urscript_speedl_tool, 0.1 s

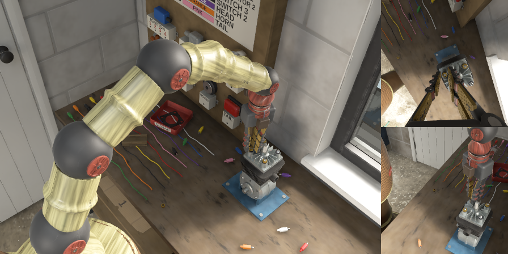R 216 1046 898, 0 100 1, 95 0 33, 20. Base. Camera 1306, 1 73 68, 100 -2 0

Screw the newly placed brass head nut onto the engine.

speedl(in_tool([-0.002, -0.007, -0.001, 0.00, -0.03, -2.15]), a=5)
rq_move(216)
set_base([0.000, 0.000, 0.00])
